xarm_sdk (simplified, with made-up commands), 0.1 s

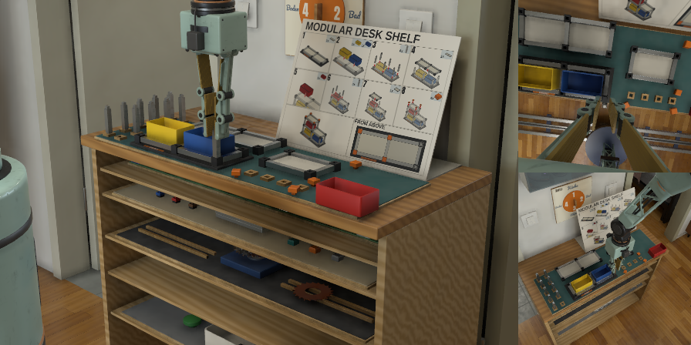R 698 137 102, 0 0 -100, 0 -100 0, 22. Camera -450 -1080 558, 69 65 -32, 69 -73 -1
arm.set_servo_cartesian([697.7, 137.0, 101.6, 179.8, 0.2, 0.1])
arm.set_gripper_position(105)

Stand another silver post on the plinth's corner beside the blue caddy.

arm.set_servo_cartesian([698.8, 142.5, 133.3, 179.8, 0.2, 0.1])
